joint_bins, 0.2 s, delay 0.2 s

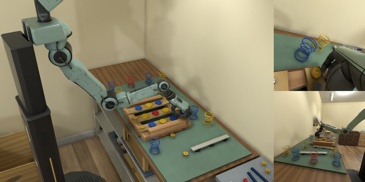R joints 22 29 78 -19 -75 30, 696 -305 60, 0 0 -100, 60 -80 0, 17, tips 23 31 128, 23 82 130, 8 52 89, -13 48 79. Torso joints 663. Camera -312 -1288 1112, 48 71 -52, 83 -56 -1

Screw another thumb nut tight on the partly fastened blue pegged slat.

133 128 129 145 133 100 37 128 128 128 128 128 128 128 128 128 128 128 128 128
